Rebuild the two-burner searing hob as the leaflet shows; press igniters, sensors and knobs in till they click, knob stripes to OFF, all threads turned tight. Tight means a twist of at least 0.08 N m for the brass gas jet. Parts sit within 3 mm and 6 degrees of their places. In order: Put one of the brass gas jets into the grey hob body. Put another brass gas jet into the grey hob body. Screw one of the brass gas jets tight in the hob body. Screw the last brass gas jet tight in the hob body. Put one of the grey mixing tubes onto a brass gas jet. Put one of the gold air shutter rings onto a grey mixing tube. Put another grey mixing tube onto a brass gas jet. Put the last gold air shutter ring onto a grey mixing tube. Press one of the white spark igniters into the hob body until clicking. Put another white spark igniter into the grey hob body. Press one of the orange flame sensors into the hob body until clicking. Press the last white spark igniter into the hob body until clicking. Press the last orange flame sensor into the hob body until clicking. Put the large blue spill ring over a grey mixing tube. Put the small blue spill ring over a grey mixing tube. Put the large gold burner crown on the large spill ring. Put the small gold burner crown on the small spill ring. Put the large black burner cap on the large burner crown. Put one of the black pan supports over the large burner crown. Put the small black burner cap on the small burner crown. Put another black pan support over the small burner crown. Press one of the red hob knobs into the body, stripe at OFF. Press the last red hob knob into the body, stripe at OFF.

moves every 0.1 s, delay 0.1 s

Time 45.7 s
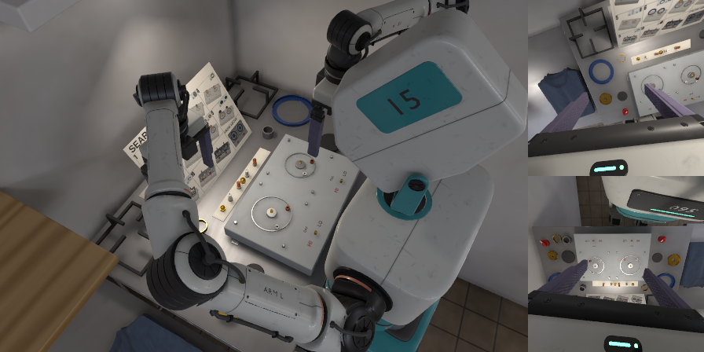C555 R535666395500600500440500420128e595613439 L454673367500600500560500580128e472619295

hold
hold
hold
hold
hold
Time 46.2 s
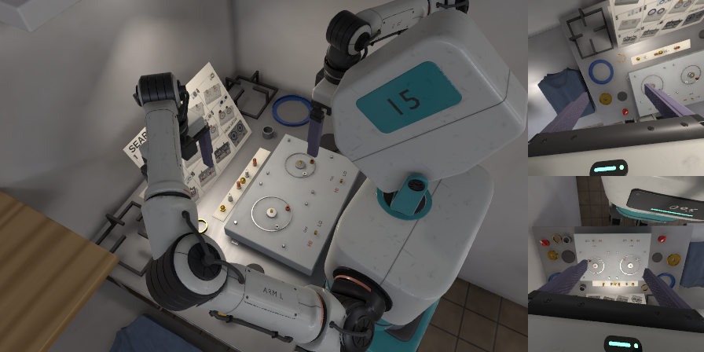C555 R535666395500600500440500420128e594613439 L454674367500600500560500580128e472619295

R494508503500506500460
R488517507500513500460
R481527511500516500460
R475534514500516500500e487506503
R473538515500517500500e485506503
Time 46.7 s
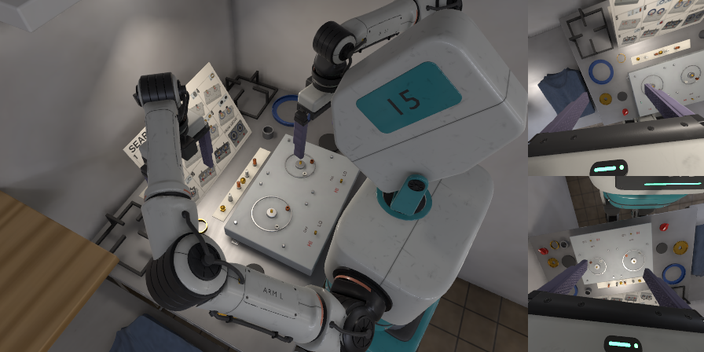C555 R529675399501600500426500432125e592614440 L454674367500600500560500580128e472619295

R473538515500517501460e483507503
R473538516500517501460e482508503
R473538516500517501460
R473538515500517501474
R473538515501516501500
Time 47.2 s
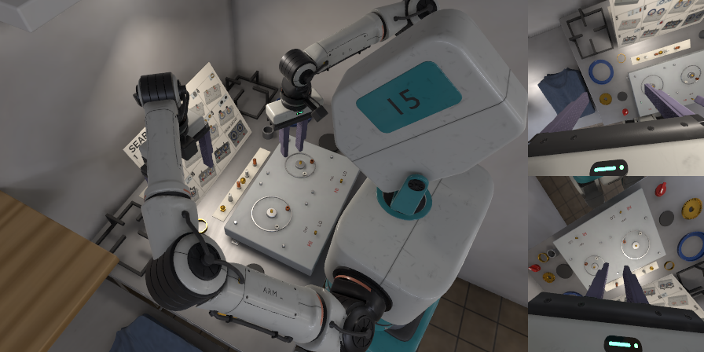C555 R514696407501600499409501459027e581618441 L454674367500600500560500580128e472619295

R472537515501517501500
R472537515500517501500e476513498
R473538516500517501500e476514497
R473538516500517501500e476517497
R472538515500517501500e475519497
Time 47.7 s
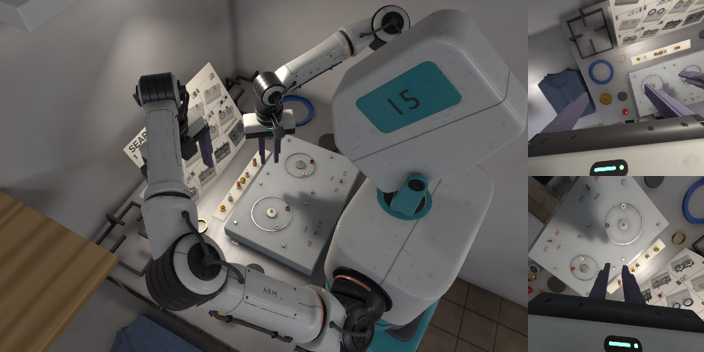C555 R499717416501600500400501490027e568626441 L454674367500600500560500580128e472619295

R472538515501517501500
R473538516501517501500
R473538516500517501500e478533501
R474538514500517501500e479536500
R478538512500516501500e481532497
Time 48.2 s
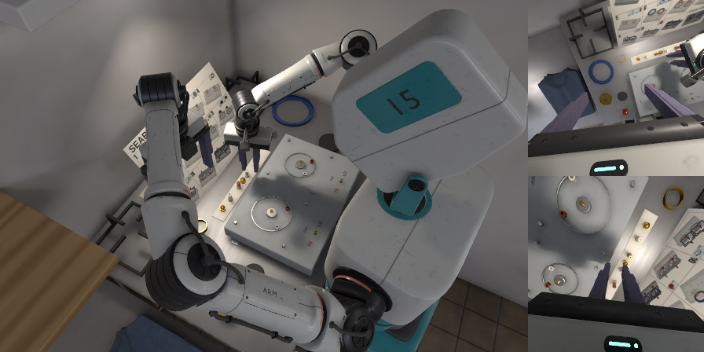C555 R483740425501600500403501525027e551644439 L454674367500600500560500580128e472619295

R484534509501513501500e487530499
R491527505501509501500e492524501
R496516502500505501500e497513501
R498505501e500504501
hold
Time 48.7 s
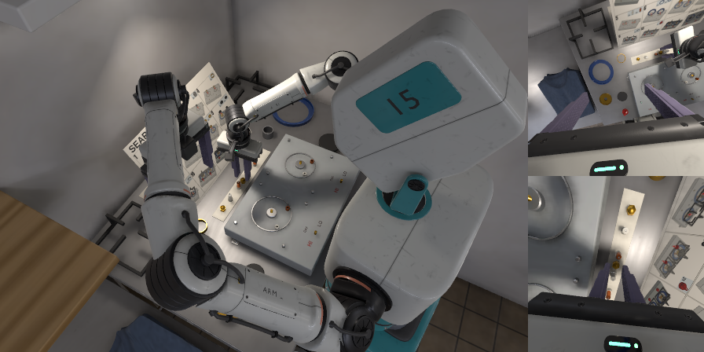C555 R479752427500600500408501540027e547655439 L454674367500600500560500580128e472619295

hold
R500507499500497500500
R500515498500495500500
R500516498500496500500
R500511499
